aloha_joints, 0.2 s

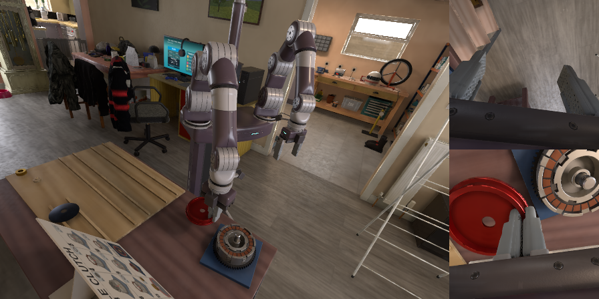R joints 11 28 33 88 -1 31 52, 451 -268 139, -1 0 -100, 88 47 -1, 7. L joints -17 3 25 121 0 32 17, 333 108 238, 0 0 -100, 0 100 0, 94. Torso joints 788. Base. Camera 841 -518 665, -73 46 -51, 45 88 15
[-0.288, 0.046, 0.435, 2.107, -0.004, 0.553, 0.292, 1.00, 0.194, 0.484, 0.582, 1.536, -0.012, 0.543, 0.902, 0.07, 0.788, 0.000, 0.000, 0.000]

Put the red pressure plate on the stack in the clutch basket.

[-0.288, 0.046, 0.436, 2.107, -0.002, 0.554, 0.289, 1.00, 0.102, 0.599, 0.513, 1.392, -0.013, 0.636, 0.993, 0.00, 0.788, 0.000, 0.000, 0.000]
